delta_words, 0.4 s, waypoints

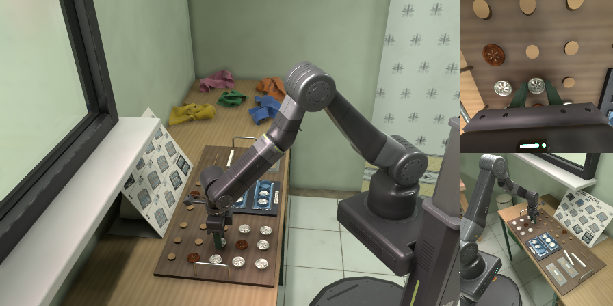R -74 906 930, 0 100 0, 16 0 99, 37. Base. Camera 938, -3 53 84, 100 5 0

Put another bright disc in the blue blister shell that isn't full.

R right 28 up 29 away 36 close 2 B500500500
